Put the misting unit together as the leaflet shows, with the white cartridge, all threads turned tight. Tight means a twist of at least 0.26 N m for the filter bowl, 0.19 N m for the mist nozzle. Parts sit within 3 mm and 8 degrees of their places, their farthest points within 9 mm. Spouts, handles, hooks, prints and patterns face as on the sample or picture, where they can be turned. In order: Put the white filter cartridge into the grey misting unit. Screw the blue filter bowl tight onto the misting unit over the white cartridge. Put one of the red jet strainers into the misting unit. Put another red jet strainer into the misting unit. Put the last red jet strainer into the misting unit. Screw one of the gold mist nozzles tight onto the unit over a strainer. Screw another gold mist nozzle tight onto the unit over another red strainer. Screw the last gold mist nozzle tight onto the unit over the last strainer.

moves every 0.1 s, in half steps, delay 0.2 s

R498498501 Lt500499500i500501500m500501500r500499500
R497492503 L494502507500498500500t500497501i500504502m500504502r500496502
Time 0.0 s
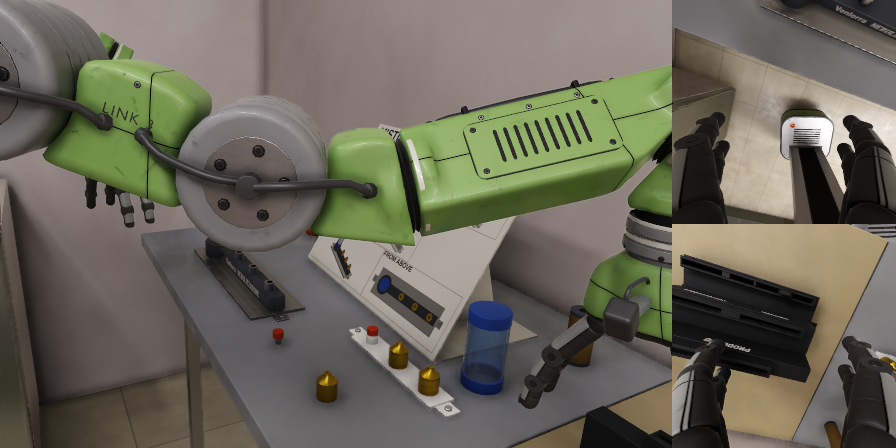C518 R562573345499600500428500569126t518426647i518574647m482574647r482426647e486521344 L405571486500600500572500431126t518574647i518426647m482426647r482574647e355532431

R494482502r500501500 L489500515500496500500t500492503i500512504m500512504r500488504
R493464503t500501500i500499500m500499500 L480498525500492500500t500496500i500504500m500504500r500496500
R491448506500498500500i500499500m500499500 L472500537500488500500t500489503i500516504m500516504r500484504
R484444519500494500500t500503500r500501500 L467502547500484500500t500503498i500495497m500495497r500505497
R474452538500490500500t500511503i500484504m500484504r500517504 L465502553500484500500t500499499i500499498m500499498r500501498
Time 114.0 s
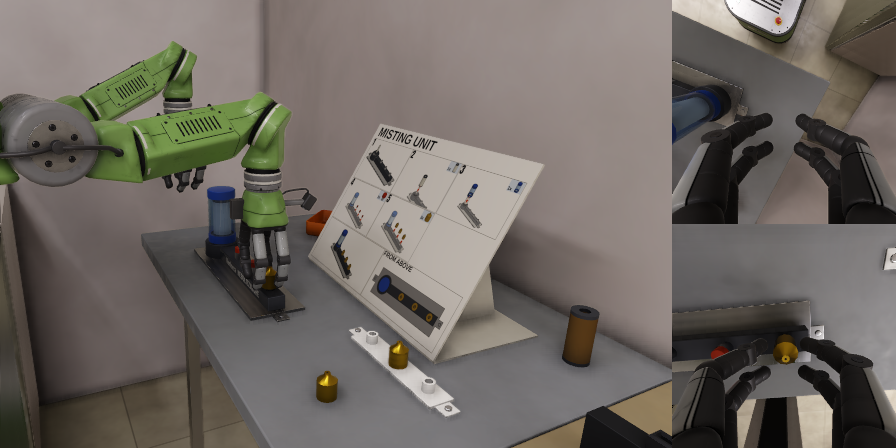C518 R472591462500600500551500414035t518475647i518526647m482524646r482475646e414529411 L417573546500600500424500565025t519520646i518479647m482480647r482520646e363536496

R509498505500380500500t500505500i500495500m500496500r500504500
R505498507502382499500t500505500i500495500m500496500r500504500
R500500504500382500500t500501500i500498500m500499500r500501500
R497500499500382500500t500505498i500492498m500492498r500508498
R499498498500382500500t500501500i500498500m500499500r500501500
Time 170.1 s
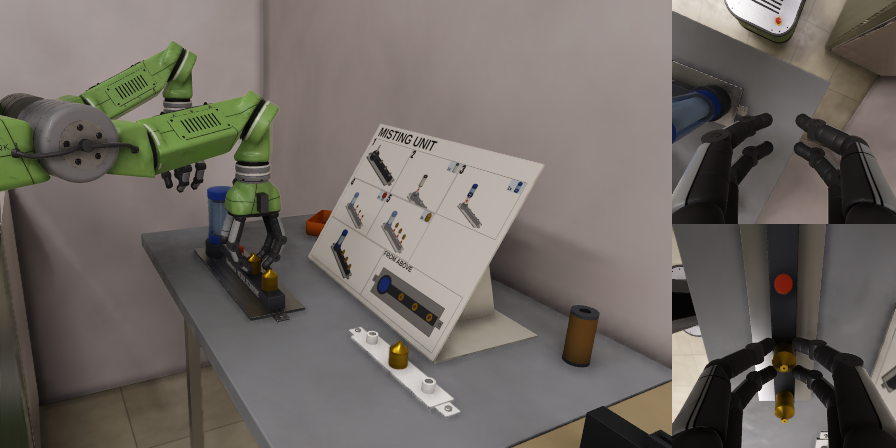C518 R466592480500600500582500558018t518483647i518517646m482517646r482483646e416531421 L417573546500600500424500565025t519520646i518479647m482480647r482520646e363536496

R497498499500384500500
R497500499501384502500
R499500498500386500500
R499498498502386499500
R499498496500384500500
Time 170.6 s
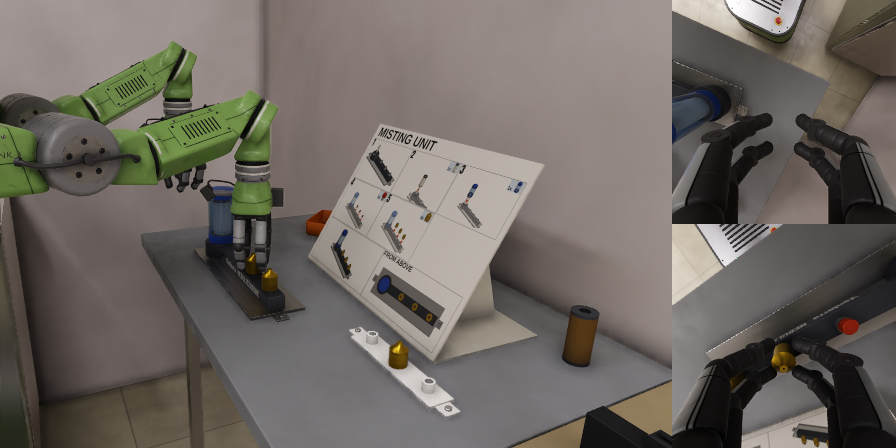C518 R466592480500600500489500599018t518483647i518517646m482517646r482483646e416535421 L417573546500600500424500565025t519520646i518479647m482480647r482520646e363536496

R499500496500384500500
R499498498500386500500
R499498498500386500500
R499498498500384500500
R499500498500384500500
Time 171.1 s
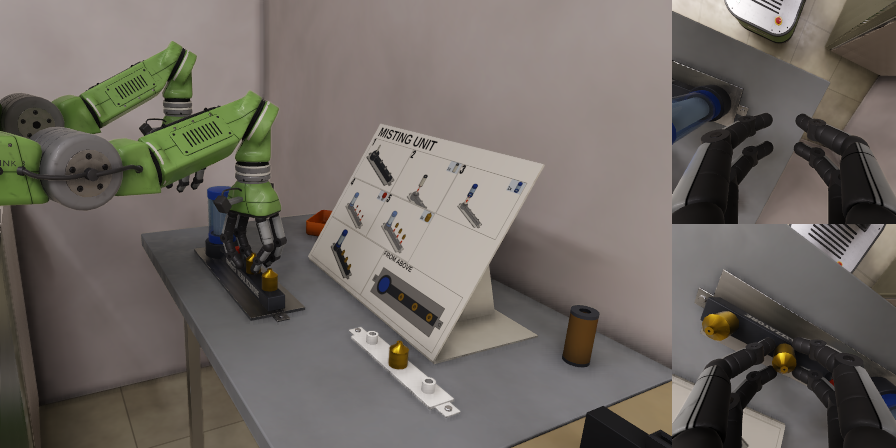C518 R466592480500600500408500540018t518483647i518517646m482517646r482483646e416540422 L417573546500600500424500565025t519520646i518479647m482480647r482520646e363536496

R497500499500386500500
R497498499502386499500
R499498498502386499500t500503500i500498500m500498500r500502500
R500498496500384500500t500506500i500496500m500496500r500505500
R499498498500386500500i500496500m500496500
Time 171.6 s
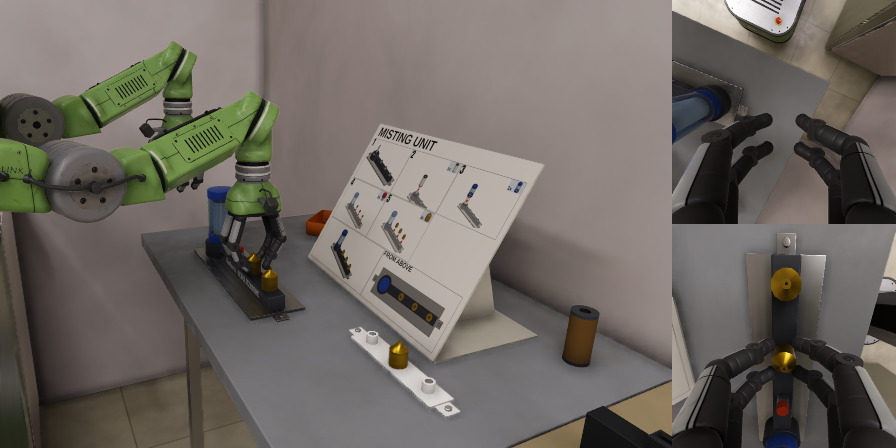C518 R466592480500600500420500439018t518483647i518517646m482517646r482483646e417544422 L417573546500600500424500565025t519520646i518479647m482480647r482520646e363536496

R499500498500402500500t500506500i500496500m500496500r500505500
R497498499500422500500t500506500i500496500m500496500r500505500
R499498496500454500500t500506500i500496500m500496500r500505500
Rt500501500i500496500m500495500r500505500
Ri500495500m500495500r500505500
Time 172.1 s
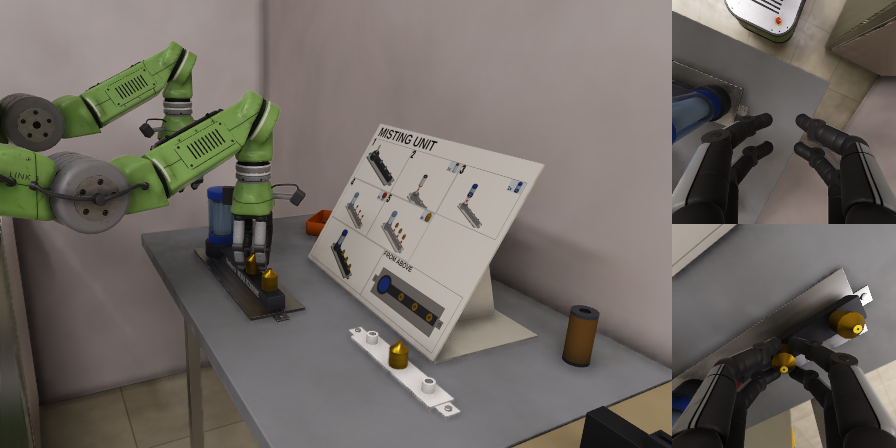C518 R466592480500600500501500400005t518491647i518512646m482512646r482489647e417548423 L417573546500600500424500565025t519520646i518479647m482480647r482520646e363536496

Rt500499499m500501500
R499500498i500495500m500501500r500505499
Rt500508497i500493497m500491496r500510495e505532507
Rt500514494i500484491m500481491r500519490
Rt500518491i500477486m500475486r500525485
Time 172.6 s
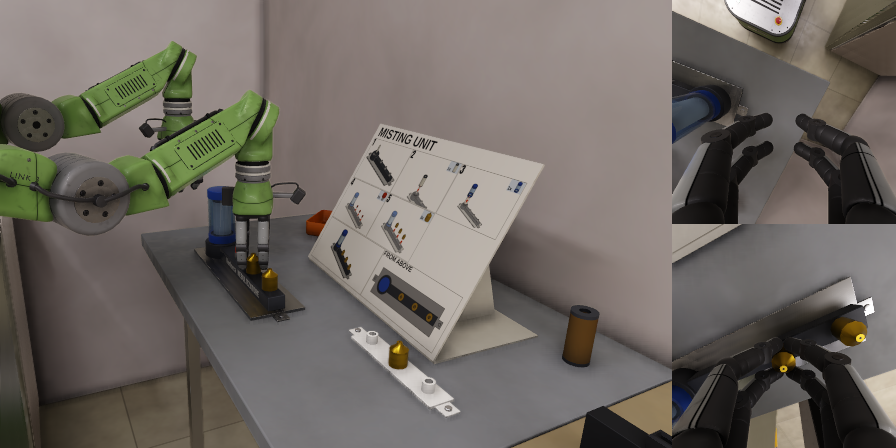C518 R466592480500600500509500400000t519491647i518507647m482510647r482492648e417548423 L416573546500600500424500565025t519520646i518479647m482480647r482520646e363536496

R499498498502516499500t500517491m500477487
R499498498502546499500
R499498496500578500500t499513493i500482490m500481490r500520489
R499498496500602500500t499510495i500485492m500485493r500516492
R499496498500614500500t499510495i500485492m500482491r500519490
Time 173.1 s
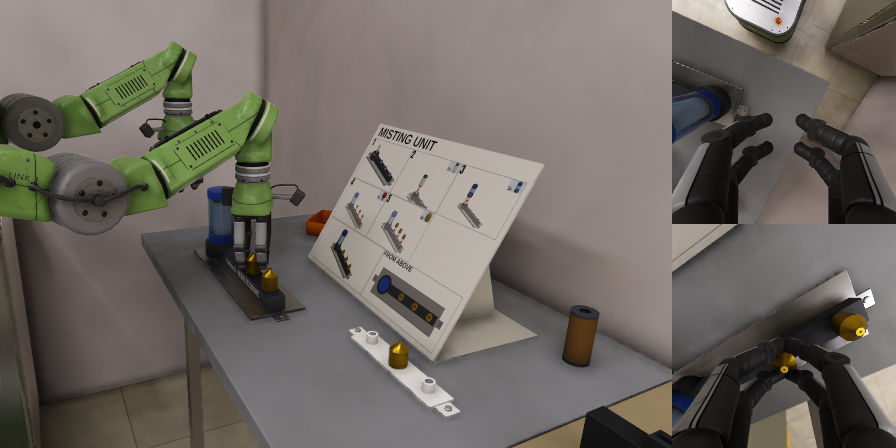C518 R466592480500600500493500400000t519496646i518506646m482506645r482495646e417548423 L417573546500600500424500565025t519520646i518479647m482480647r482520646e363536496

R499496498500618500500t499511494i500483490m500480489r500521488
R499498498500618500500t499513493i500480489m500478488r500523487
R499498498500618500500
R499496498500618500500
R499496498500618500500
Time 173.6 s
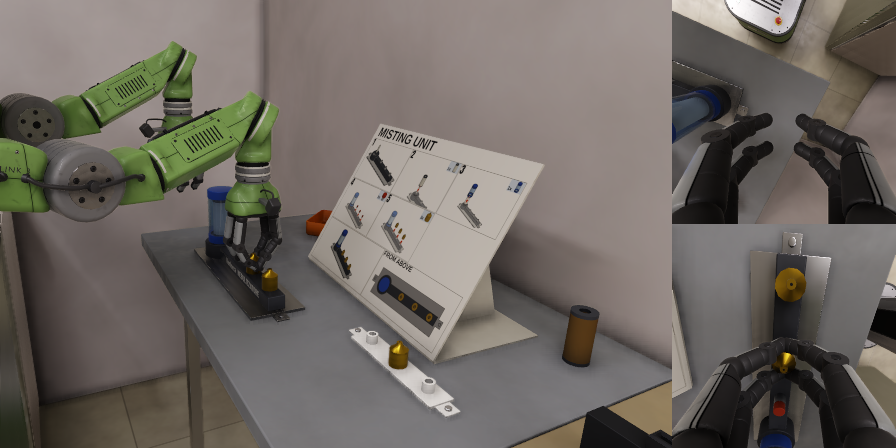C518 R466592480500600500412500453000t519498645i518504645m482506645r482495646e416543422 L417573546500600500424500565025t519520646i518479647m482480647r482520646e363536496

R499496498500618500500
R499496498500618500500
R499496498500618500500
R499496498500618500500m500480489e503486501
R499496498500618500500
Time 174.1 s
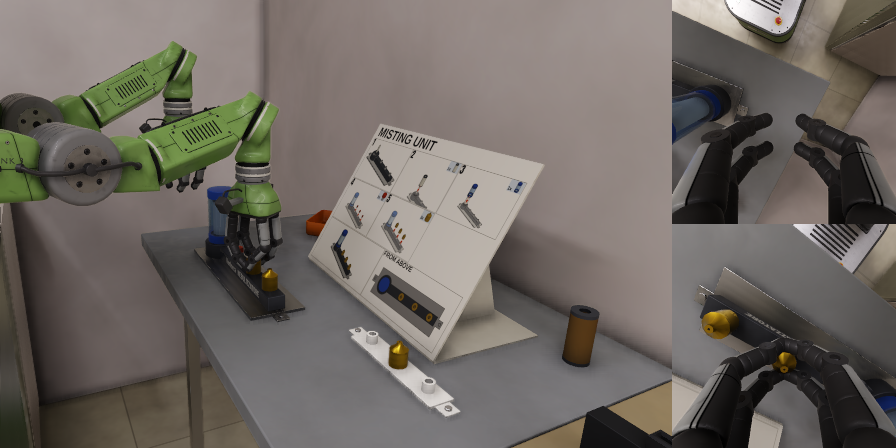C518 R466592480500600500417500556000t519498645i518504645m482503644r482497645e416537421 L417573546500600500424500565025t519520646i518479647m482480647r482520646e363536496

R499496498500618500500
R499498498500618500500i500480488
R499498498500618500500t499514492
R499496496500618500500r500522487e502490499
R499498496500618500500
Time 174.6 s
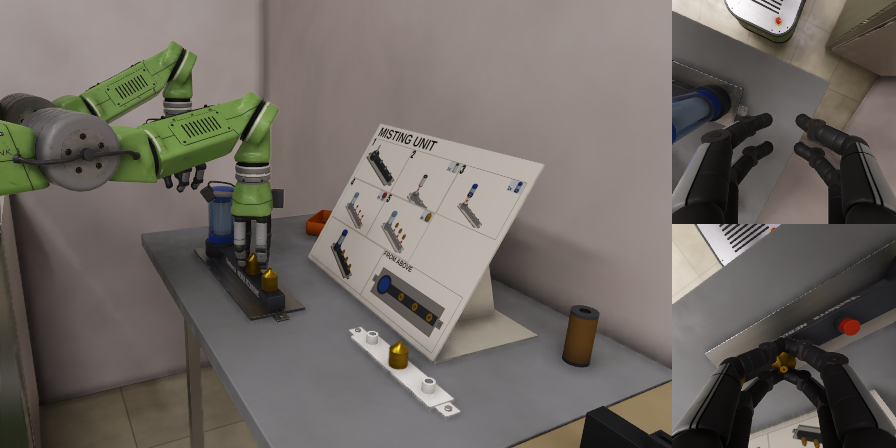C518 R466592480500600500511500599000t519497645i518503645m482503644r482497646e416533421 L417573546500600500424500565025t519520646i518479647m482480647r482520646e363536496

R499498498500618500500t499510495i500487493m500486493r500515492e502500499
R499498498500620500500t499512495i500486493m500484492r500516492e502502499
R499498496500620500500t499514493i500484491m500480490r500517490e500508500 Le503498501
R497498497500618500500t499515491i500483490m500477487r500519488
R497498497500618500500t499515492i500486492m500479489r500517490
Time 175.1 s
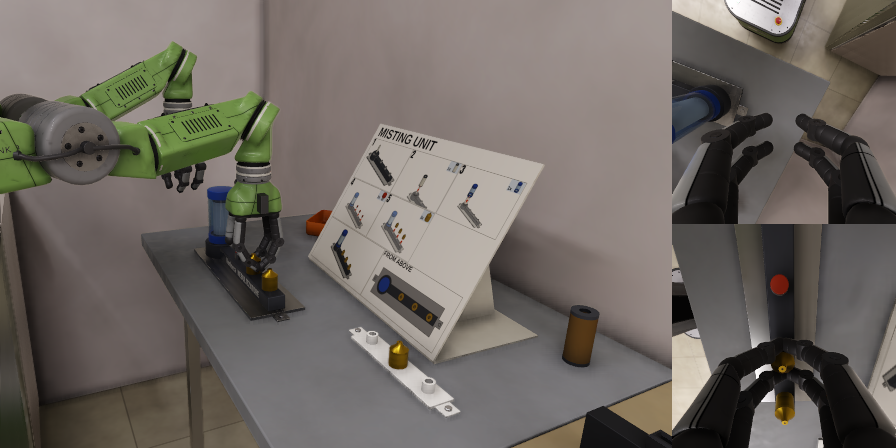C518 R466592480500600500593500537000t519495646i518502644m482507646r482498645e416531421 L417573546500600500424500565025t519520646i518479647m482480647r482520646e363536496

R499498496500618500500t499518491i500484492m500475487r500517490
R499498498500620500500t500520490i500484491m500473486r500518490
R499498498499620498500m500473485r500518489
R499498498500610500500t500512494i500494497m500485493r500504497
R497498499500594500500t499502499i500504502m500498499r500493502
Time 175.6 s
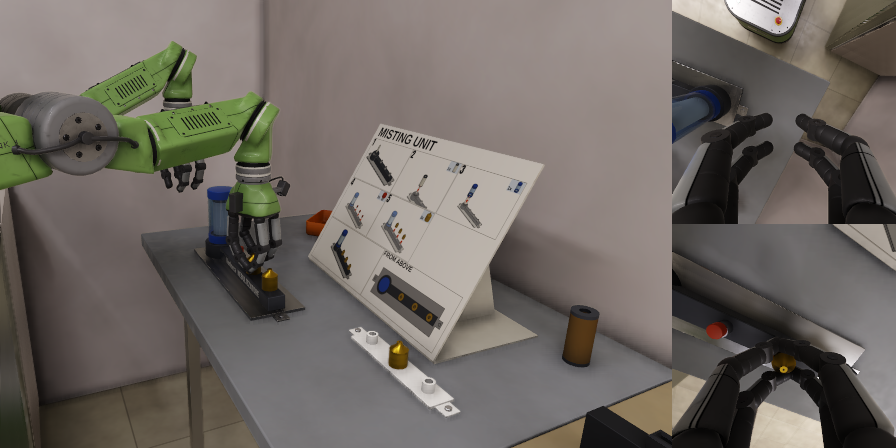C518 R466592480500600500576500435000t519492648i518500643m482509647r482502644e416527421 L417573546500600500424500565025t519520646i518479647m482480647r482520646e363535496

R499498498500566500500t499496499i500511503m500503499r500487503
R499498498500532500500t499492498i500518503m500507498r500481503
Rt500488498i500527503m500511498r500470504
Rt500486499i500532502m500511499r500463504
Ri500517501r500469501
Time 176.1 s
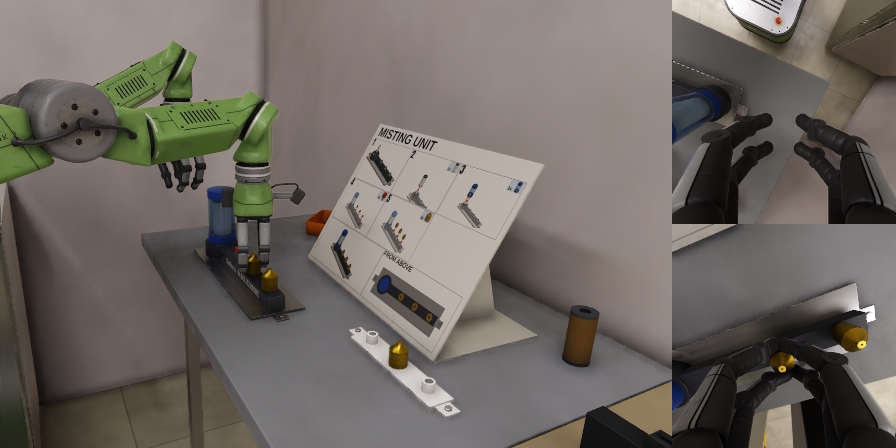C518 R466592479500600500516500401000t518488647i518503644m482514648r482501642e416524421 L417573546500600500424500565025t519520646i518479647m482480647r482520646e363536496

Rt500495500i500503500r500493500
R497498499500496500500t500499500i500496500r500505500
R497498497502484499500i500495500e500516500 Le501498502
R497498497502468499500t500501500r500506500
R499500496500444500500
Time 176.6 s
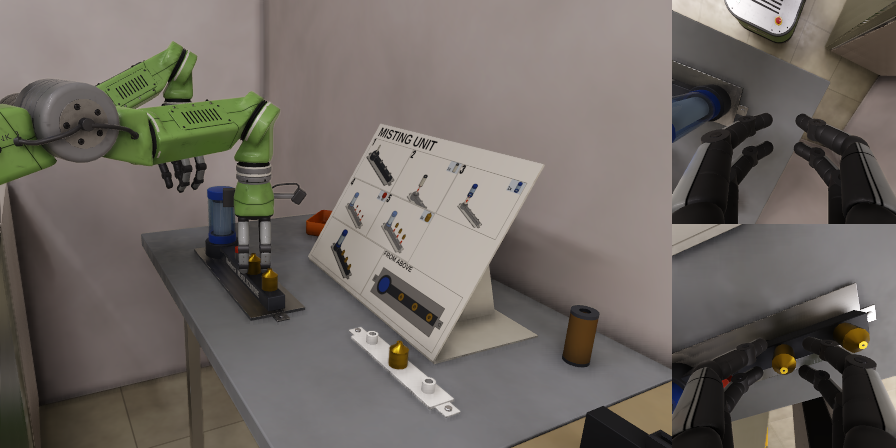C518 R466592480500600500516500401038t518474646i518528646m482525647r482469646e416524421 L417573547500600500424500565025t519520646i518479647m482480647r482520646e363536496

R499498496500422500500
R494500491500408500500
R493500488500402500500
R495498483500400500500
R498498479500404500500
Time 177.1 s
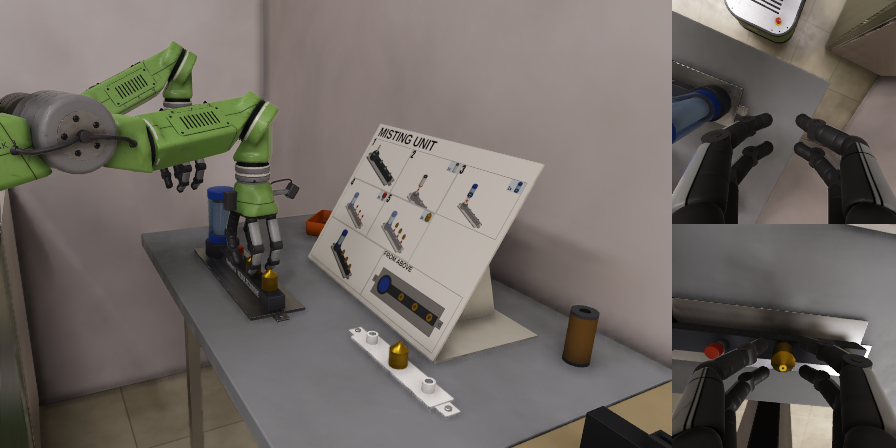C518 R465592479500600500567500425034t518475646i518525646m482525647r482474646e415528420 L417573546500600500424500565025t519520646i518479647m482480647r482520646e363535496

R502498482502420499500
R506500487502440499500t500502500i500498500m500497500r500502500
R503500492500466500500t500504500i500495500m500495500r500504500
Rt500504500m500495500
Rt500504500i500495500m500495500r500504500
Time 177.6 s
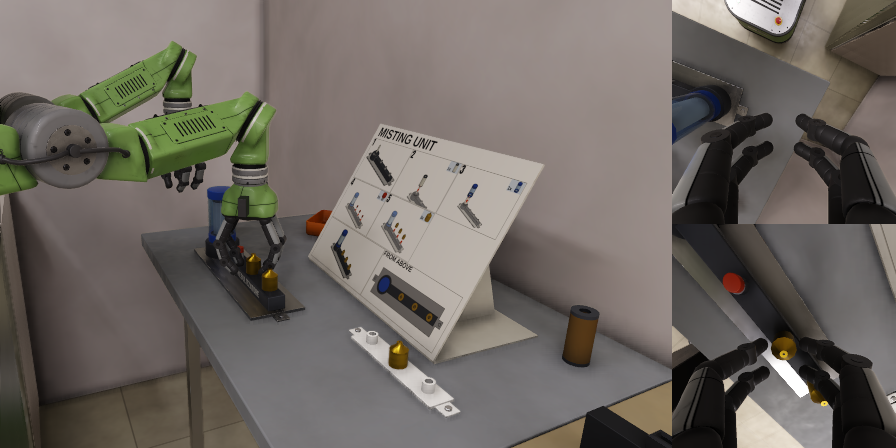C518 R465592475500600501600500494033t518475646i518525646m482525647r482475646e414532418 L417573546500600500424500565025t519520646i518479647m482480647r482520646e363535496

Rt500504500i500495500m500495500r500504500
Rt500504500i500495500m500495500
Rt500499500i500501500m500495500r500504501
Rm500495500r500504501
Ri500500499m500495500r500504500
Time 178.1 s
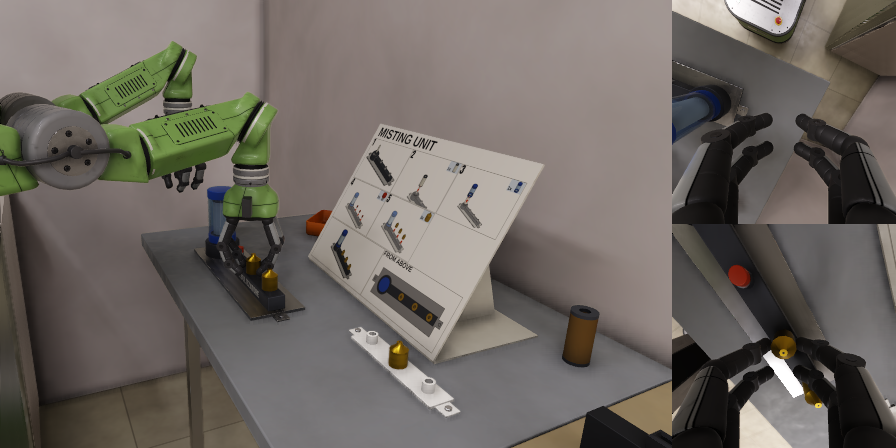C518 R466592475500600500600500499024t518480647i518520647m482517647r482480646e414532418 L417573546500600500424500565025t519520646i518479647m482480647r482520646e363535496

Rm500495500r500506500
Rr500506500
Rr500505500
Rt500513495i500482493m500483491r500516492
Rt500525488i500465482m500468479r500531480
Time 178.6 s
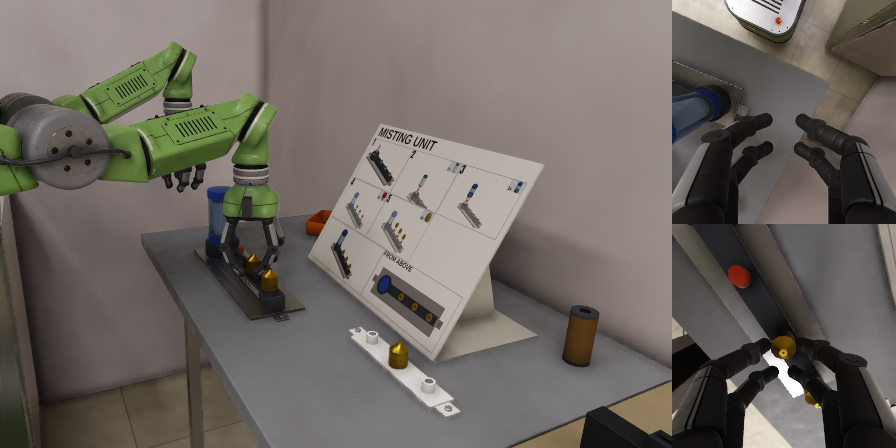C518 R466592475500600500600500498026t518479647i518521646m482511647r482487647e414532418 L417573546500600500424500565025t519520646i518479647m482480647r482520646e363535496

Rt500533482i500455471m500460468r500538470
R499498498t500531483m500464472r500535473
Rt500531483
Rr500535474
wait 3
R499496498
hold
hold
R499496496500506500500
R497496497500514500500
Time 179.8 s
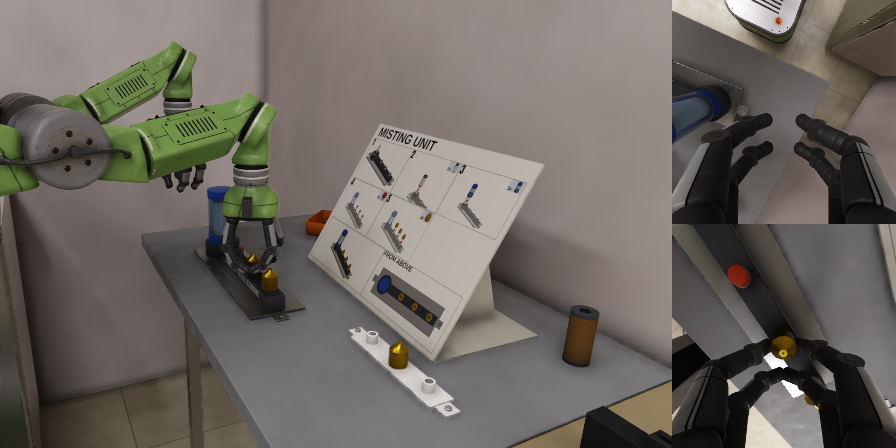C518 R466592475500600500600500499020t518482645i518518645m482503643r482494643e414532418 L417573546500600500424500565025t519520646i518479647m482480647r482520646e363535496

R497496497500522500500
R495496498502530499500
R495496498502534499500
R495496498500534500500
R495496498500534500500
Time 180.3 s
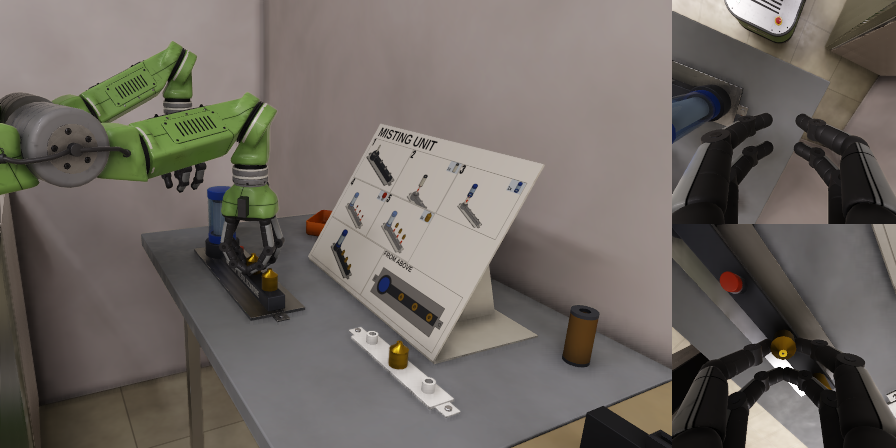C518 R465592475500600500599500484020t517482645i518518645m482503643r482494643e414531417 L417573547500600500424500565025t519520646i518479647m482480647r482520646e363535496

R495496498500532500500
R496496500502526499500
R498496501502518499500
R499496503500512500500
R500496504500510500500
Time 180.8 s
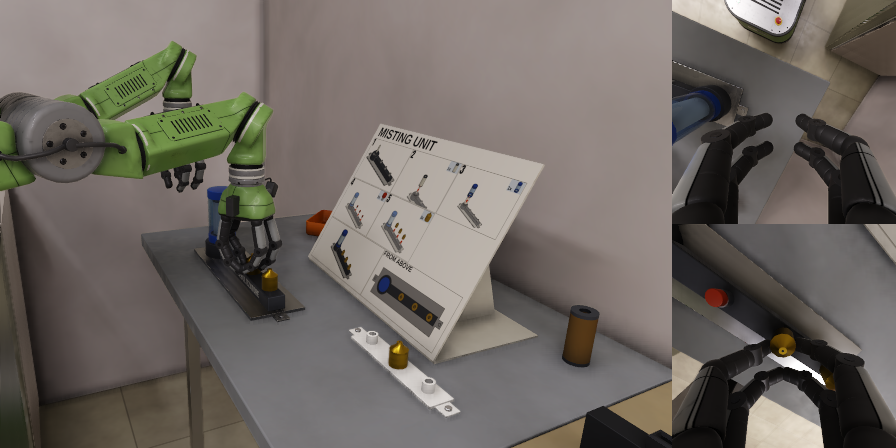C518 R464592475500600500591500458019t517482645i518517645m482503643r482494643e413530417 L416573546500600500424500565025t519520646i518479647m482480647r482520646e363535496

R500496504502510499500i499458473
R499498498500500500500
R501498502500498500500t502531483i499458473
Ri499458473
Ri498458473
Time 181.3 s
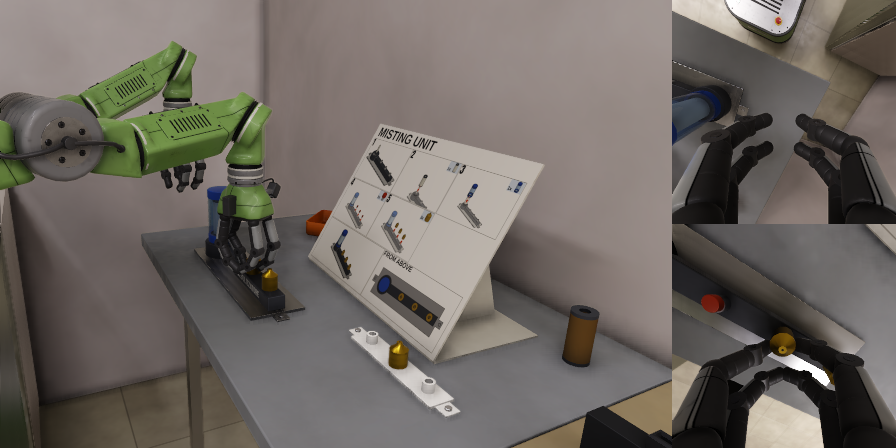C518 R463592475500600499588500452018t517482645i518517645m482503643r482494643e413529417 L417573546500600500424500565025t519520646i518479647m482480647r482520646e363535496

R501498502502500499500i498458473
Ri498458473
R500500500500500500500i498458473
Ri498458473
Ri498458473
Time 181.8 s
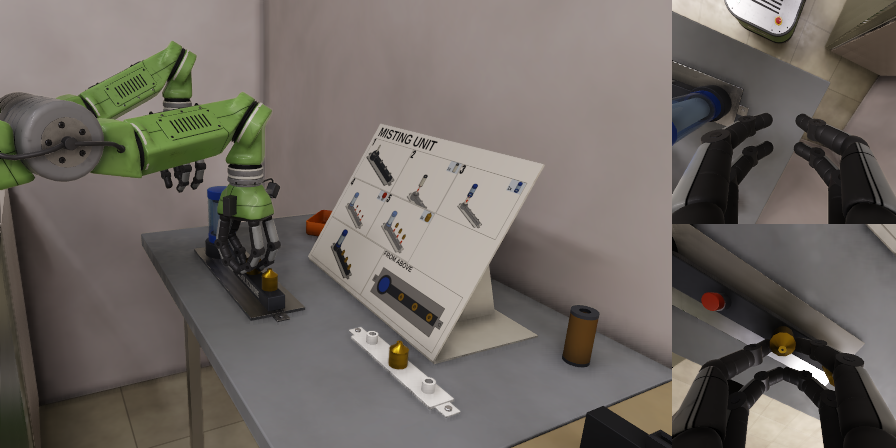C518 R463592475500600499588500453019t518482645i518517645m482503643r482494643e413529417 L417573546500600500424500565025t519520646i518479647m482480647r482520646e363535496

Ri498458473
Ri498458473
R501498502t501517493i499476489m500480488r500520489
R501496504502502499500t499500500i500499500m500501500r500499500
R502496506t500499500i500501500m500502500r500498500
R501496504502502499500t500499500i500501500m500503500r500497500
Rt501499500i500501500m500503500r500497500
Ri500502500m500503500r500497500
Rt501494500i500506500m500512502r500488502
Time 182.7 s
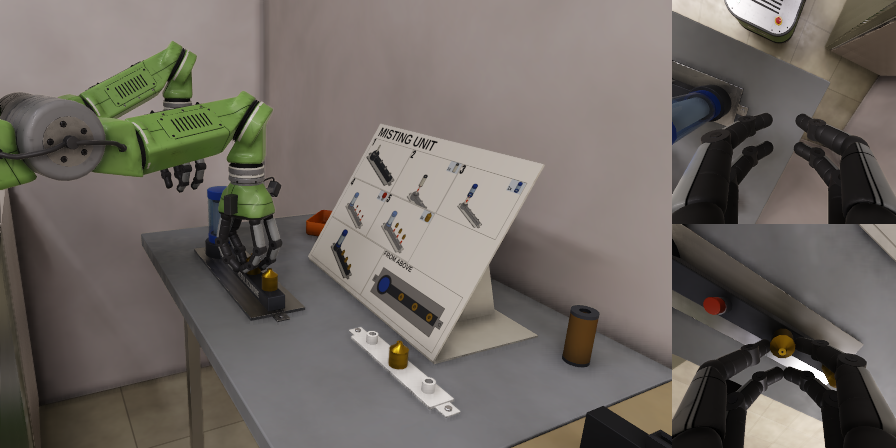C518 R464592476500600500588500452025t517479646i518519646m482507643r482491644e413529418 L417573546500600500424500565025t519520646i518479647m482480647r482520646e363535496

Rt501492500i500507500m500516502r500486502
Rt501494500i500504500m500515502r500488502
Rt500499500r500493501
Rt500503500m500505501r500496501
Ri500500501m500502501r500498501
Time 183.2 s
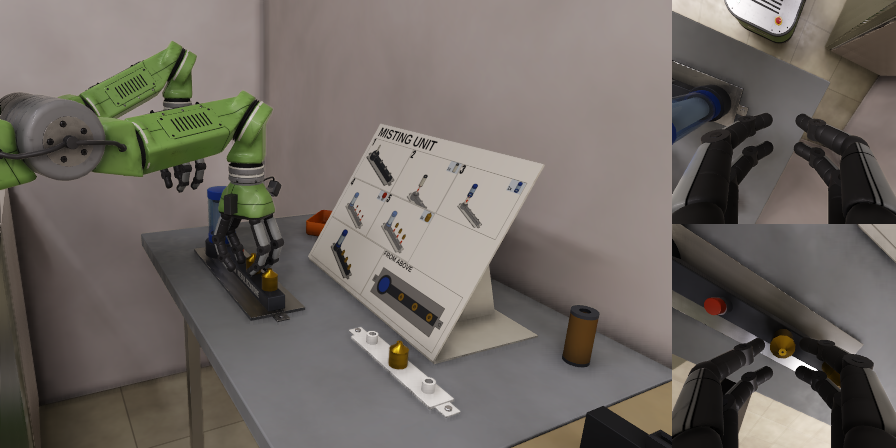C518 R464592476500600500588500452038t519471646i518525646m482522646r482477646e413529417 L417573546500600500424500565025t519520646i518479647m482480647r482520646e363535496

hold
hold
hold
R499488498502498499500
R502476495502492499500
R515458483502474499500
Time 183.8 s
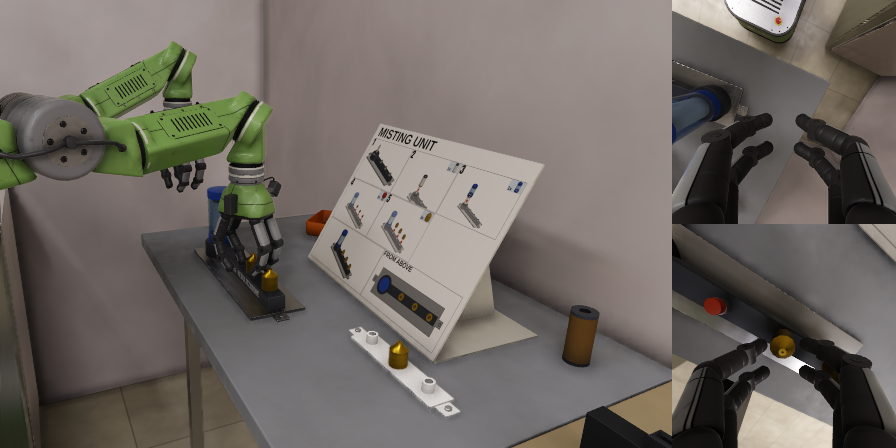C518 R464592476500600500588500452035t518474646i518526647m482525647r482475647e413529417 L417573546500600500424500565025t519520646i518479647m482480647r482520646e363535496

R529448471500454500500t500499501i500501500m500501500r500499500
R553456453500434500500
R572472437500420500500t500499500
R583486426500414500500m500501500r500499500
R585496426500412500500t500499500i500501500m500501500r500499500
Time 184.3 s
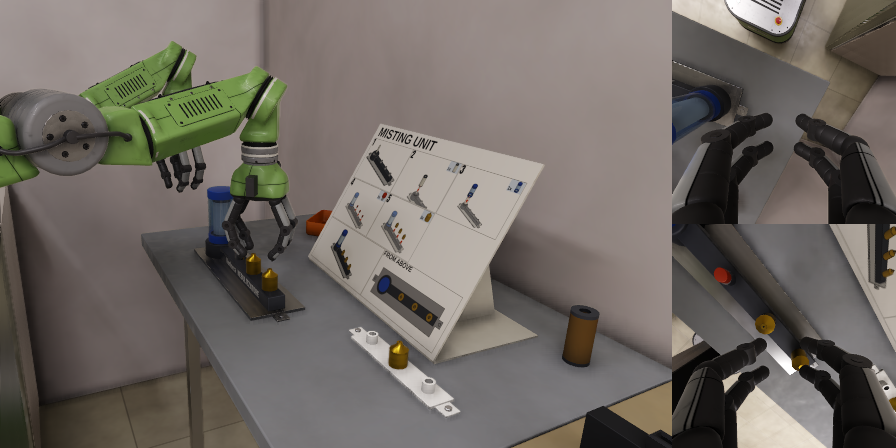C518 R472581469500600501599500490037t518473647i518526647m482526647r482474647e415527416 L416573546500600500424500565025t519520646i518479647m482480647r482520646e363535496

R585504426500412500500m500501500
R585504426499412498500t500499500i500502500m500502500r500498500
R585504426499412498500m500501500r500499500
R585506426499412498500t500499500m500502500r500498500
R585506426499410498500m500501500
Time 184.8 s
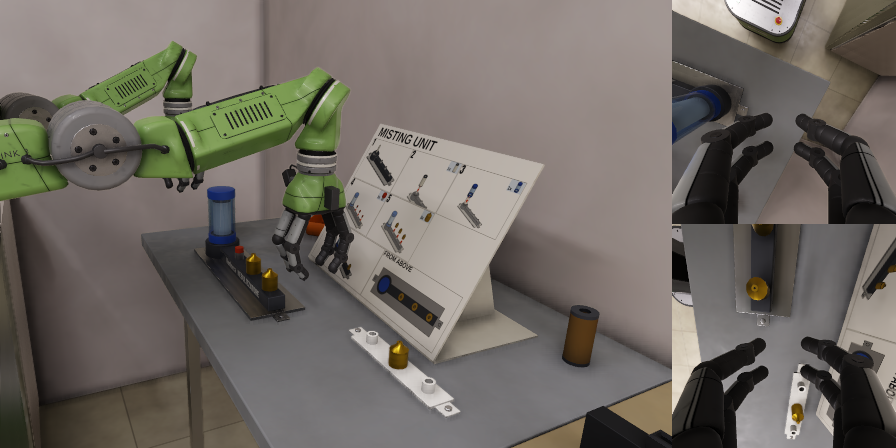C518 R495581449498600501576500565039t518472647i518528647m482528647r482472647e428530412 L417573546500600500424500565025t519520646i518479647m482480647r482520646e363535496

R585504426501412497500
R585506426501412497500
R580510430499412496500
R569516441499414496500
R554522453501422497500
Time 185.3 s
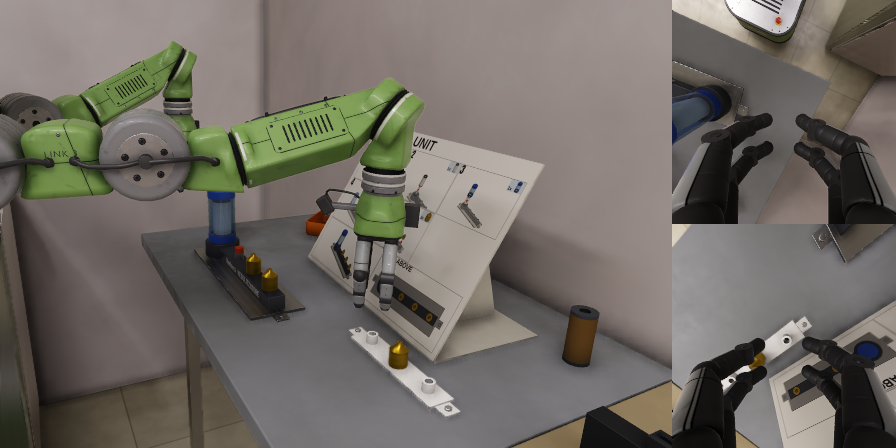C518 R518583430498600500506500600041t518472647i518528647m482529647r482471647e445531408 L417573546500600500424500565025t519520646i518479647m482480647r482520646e363535496

R533522470501440497500
R516518485499460496500
R503510497499480496500
R498500501499494498500
hold
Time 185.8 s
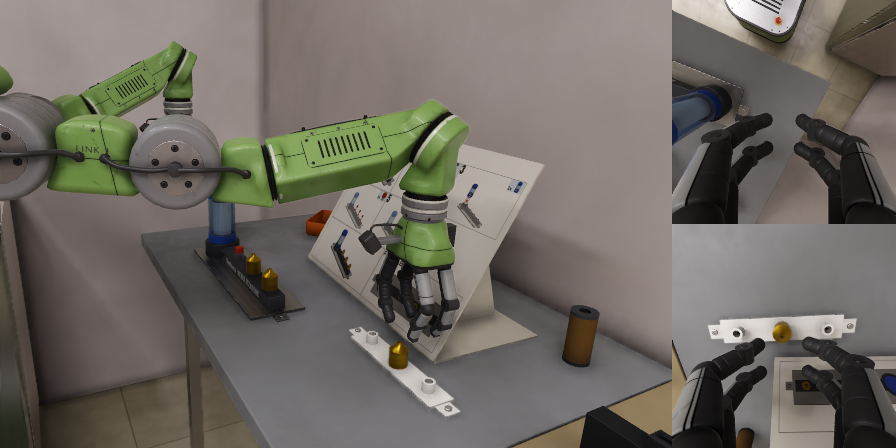C518 R529589420499600499452500588041t518472647i518528647m482529647r482471647e454532404 L417573546500600500424500565025t519520646i518479647m482480647r482520646e363535496

R498498501
hold
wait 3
R496498501
hold
hold
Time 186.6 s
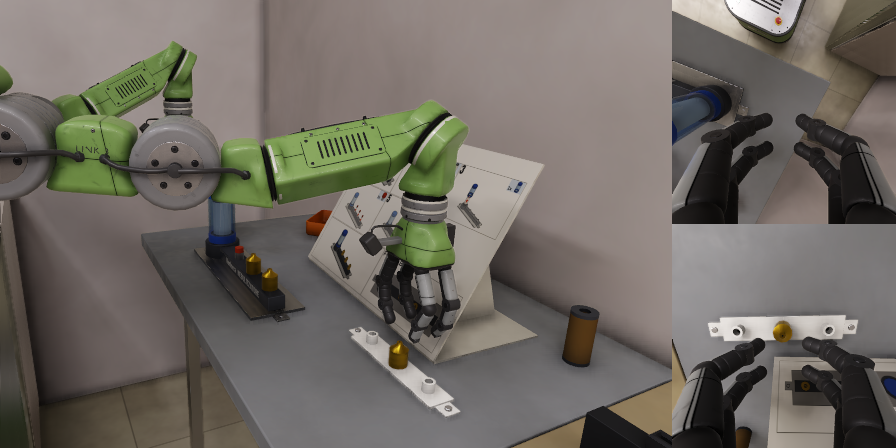C518 R529589421499600499452500588041t518472647i518528647m482529647r482471647e454532404 L417573546500600500424500565025t519520646i518479647m482480647r482520646e363535496

R496498500
hold
hold
R497506497e502494499
R496516495m500499500r500501500
R496526495
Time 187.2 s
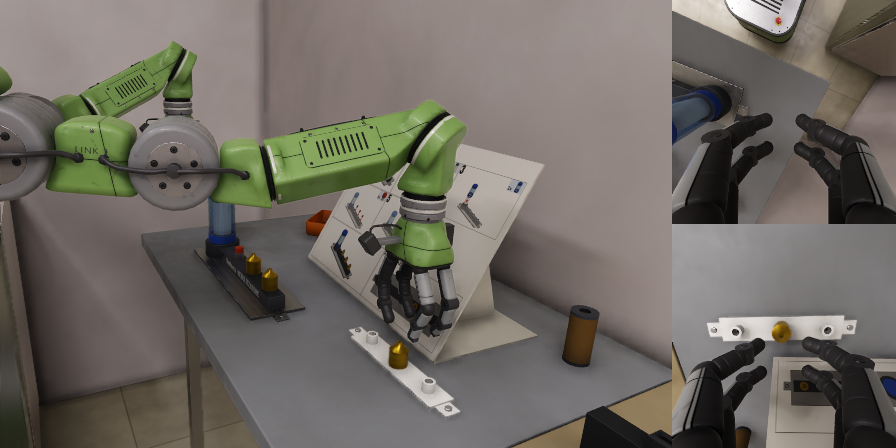C518 R529589421499600499452500588041t518472647i518528647m482529647r482471647e454532404 L417573546500600500424500565025t519520646i518479647m482480647r482520646e363535496

R497532497
R499530498
R497526499t500503500i500496500m500497500r500504500
R498518501t500509500i500491500m500492500r500509500
R498512501t500512500i500487500m500488500r500513500
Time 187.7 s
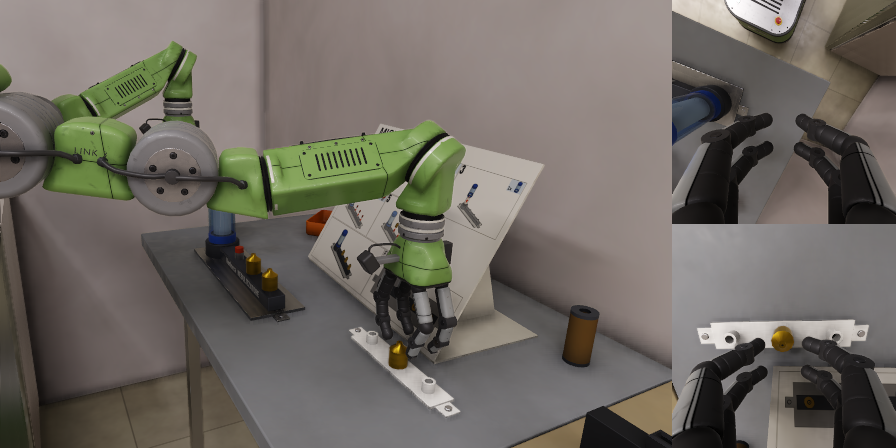C518 R529596420499600499452500588041t518472647i518528647m482528647r482472647e454534404 L417573546500600500424500565025t519520646i518479647m482480647r482520646e363535496

Rt500512500i500487500m500488500r500513500
Rt500502499i500496498m500497499r500503498
Rt500507496i500488494m500492496r500509495
Rt500513493i500479489m500485492r500515491
Rt500516493i500477489m500482491r500518491
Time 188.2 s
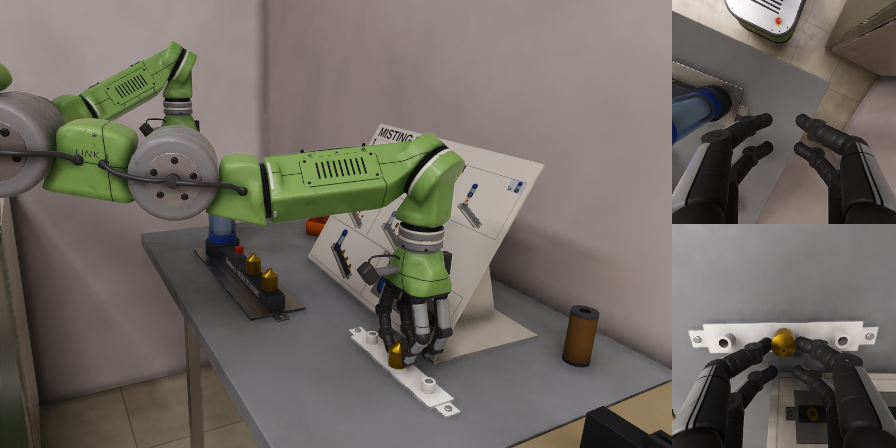C518 R529599420499600499452500588023t518481648i518520648m482516647r482485647e454535404 L417573546500600500424500565025t519520646i518479647m482480647r482520646e363535496

R496486501500496500500t500518493i500476490m500485493r500515494
R493474503500492500500m500490496r500510497
R484458513502480499500
R470446527502464499500t500518493r500509496
R451446545500452500500
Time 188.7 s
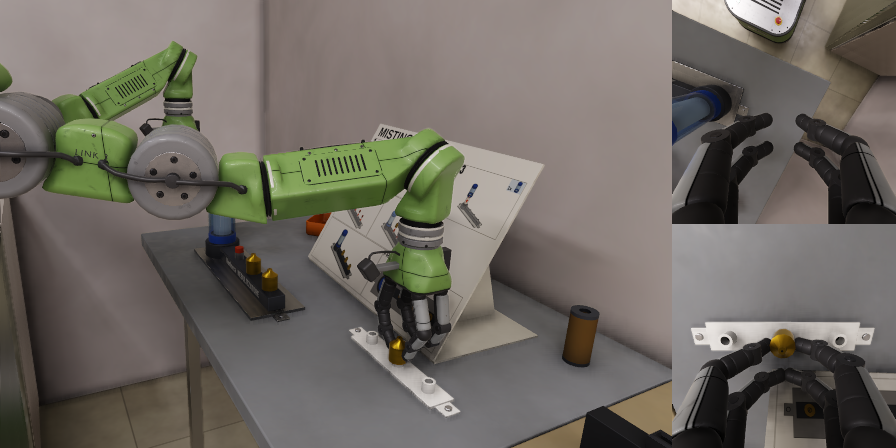C518 R529597420499600499449500586021t518481646i518518646m482507641r482495641e453535404 L417573546500600500424500565025t519520646i518479647m482480647r482520646e363535496

R434456561498442501500
R427468570498438501500
R424478573501438502500
R422484574501438502500
R420486575501438502500
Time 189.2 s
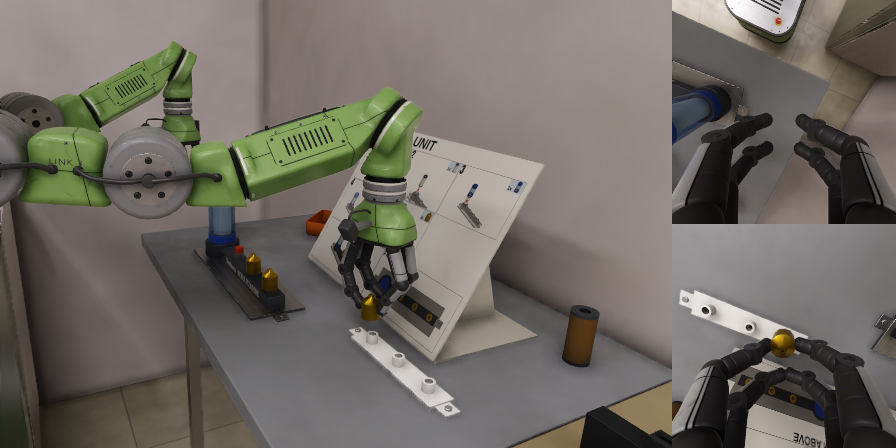C518 R516585433501600499417501556021t518481646i518518646m482507642r482495642e444537409 L417573546500600500424500565025t519520646i518479647m482480647r482520646e363535496

R420488575501438502500
R420488575501438502500
R421488577499438503500
R422488574498438501500e465492525
R422488574500438500500
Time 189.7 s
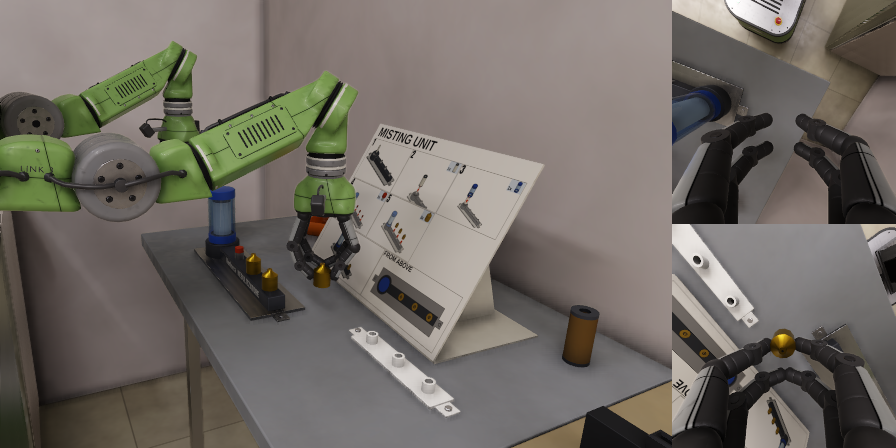C518 R495582453501600500400501503021t518481646i518518646m482507642r482495642e431540415 L417573546500600500424500565025t519520646i518479647m482480647r482520646e363535496

R422486574501438502500
R423488571501440502500
R423488571501440502500
R422488574501440502500
R424488573501438502500
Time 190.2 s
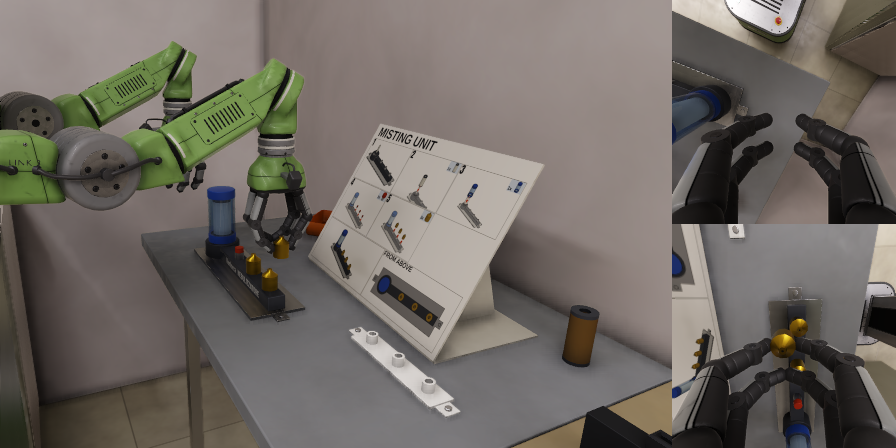C518 R475579473501600499414500449021t518481646i518518646m482507642r482495642e422539422 L417573546500600500424500565025t519520646i518479647m482480647r482520646e363535496

R425494571502440499500
R427500565502440499500
R440512554501442502500
R455520539501448502500
R475522523501462502500
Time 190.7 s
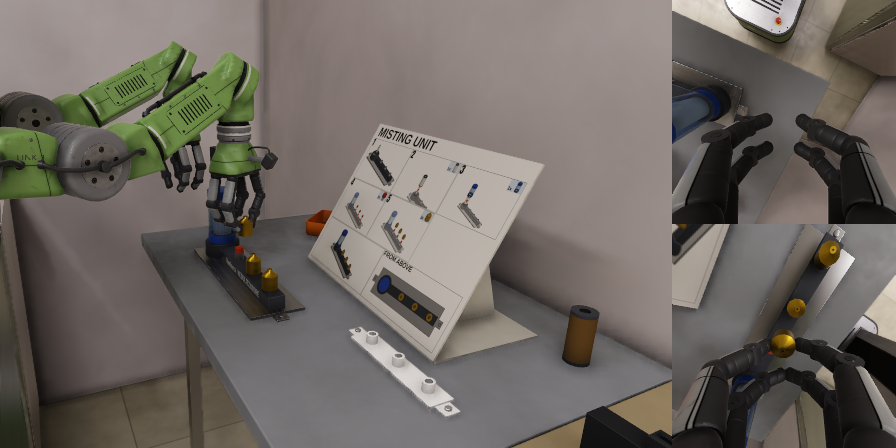C518 R455577492501600499455500411021t518481646i518518646m482507642r482495642e415539431 L417573546500600500424500565025t519520646i518479647m482480647r482520646e363535496

R488518509502474499500
R496510500
R499502496502496499500
R499498496
hold
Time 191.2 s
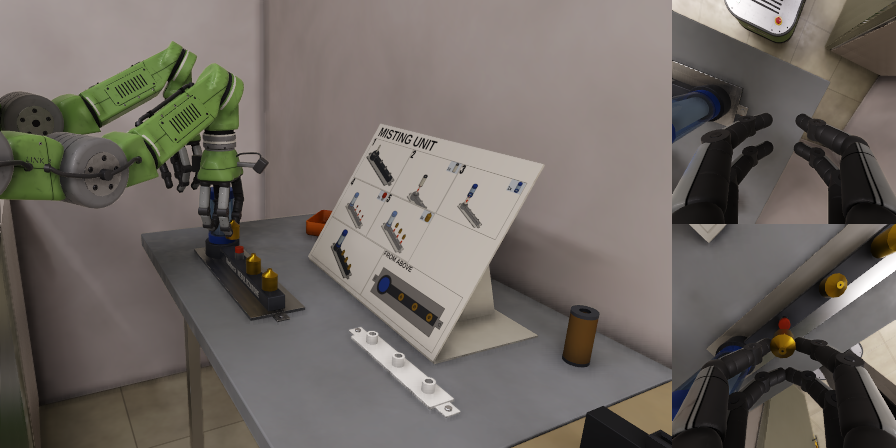C518 R448582499501600500485500401021t518481646i518518646m482507642r482495642e413543434 L417573547500600500424500565025t519520646i518479647m482480647r482520646e363535496

hold
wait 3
R500498496
hold
R500498496
hold
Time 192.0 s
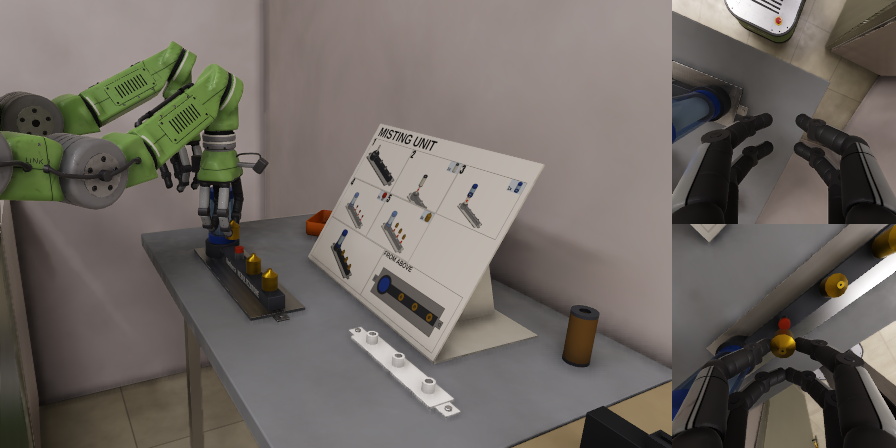C518 R448582499501600500486500401021t518481646i518518646m482507642r482495642e413543434 L417573546500600500424500565025t519520646i518479647m482480647r482520646e363535496

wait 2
R503500497
R509502494
R510502494
R510502494
R509504494
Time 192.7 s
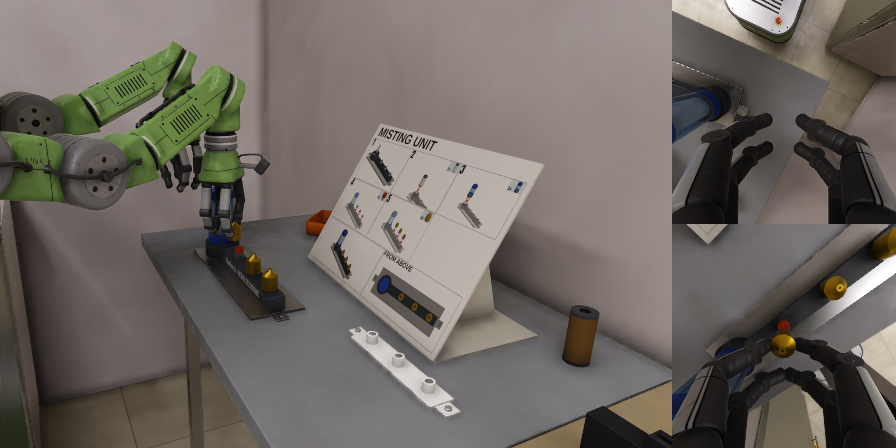C518 R449583498501600500486500401021t518481646i518518646m482507642r482495642e413543434 L417573546500600500424500565025t519520646i518479647m482480647r482520646e363535496

R509504494500500500500
R505506496
R501508497
R499510498
R499510498
